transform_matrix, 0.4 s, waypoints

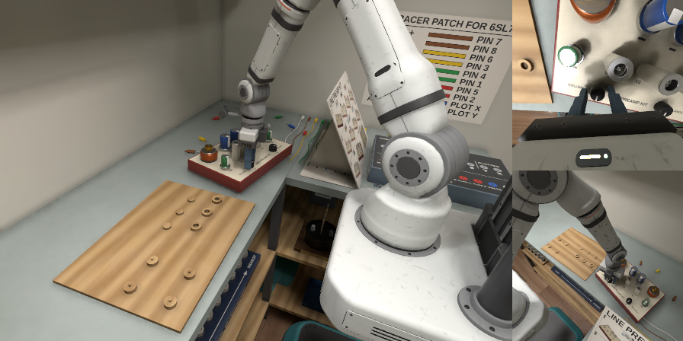R 471 -210 66, 0 0 -100, 16 -99 0, 38. Base. Camera 174 556 537, 29 -80 -52, -93 -37 6
matrix: 0.988 0.156 -0.003 0.471 0.156 -0.988 -0.001 -0.210 -0.003 0.001 -1.000 0.066; gripper: 0.038
base: 0.000 0.000 0.000

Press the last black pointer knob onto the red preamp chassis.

matrix: 0.997 0.072 -0.002 0.477 0.072 -0.997 -0.002 -0.217 -0.002 0.002 -1.000 0.123; gripper: 0.078
base: 0.000 0.000 -0.001
